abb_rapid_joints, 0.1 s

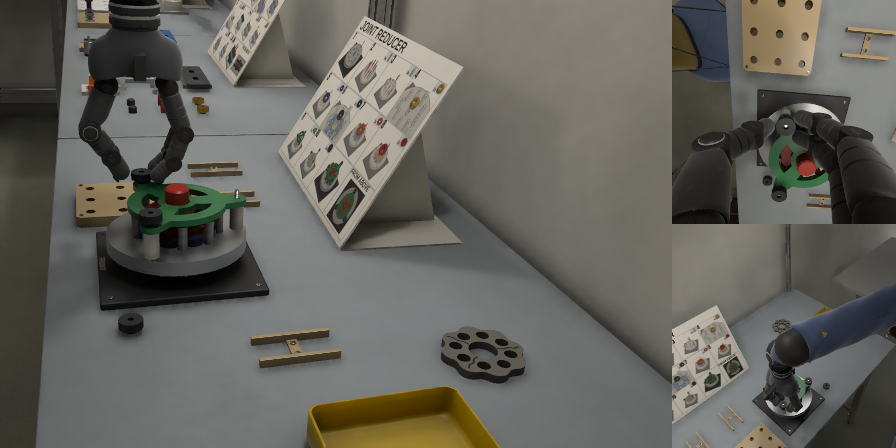R joints -2 129 20 136 -69 38 167, 467 -407 118, 0 0 -100, 96 -28 0, 24, tips 0 -24 177, 15 22 178, -15 22 178. Torso joints 411. Base. Camera 140 -1259 450, 56 72 -41, 81 -58 8
MoveAbsJ [-2.0,129.1,20.5,136.0,-69.1,37.6,167.4], vmax, fine, tool0;
g_MoveTo 23.9;
Set_thumb [0.0,-24.1,176.5];
Set_index [15.2,22.3,178.1];
Set_middle [-15.2,22.4,178.4];
Set_torso [410.5];
Set_base [0.0,0.0,0.0];

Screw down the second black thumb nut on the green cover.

MoveAbsJ [-1.9,129.1,20.5,136.0,-69.1,37.6,167.3], vmax, fine, tool0;
g_MoveTo 27.1;
Set_thumb [0.0,-24.5,176.5];
Set_index [15.2,24.0,178.1];
Set_middle [-15.2,24.3,178.4];
Set_base [0.0,0.1,0.0];
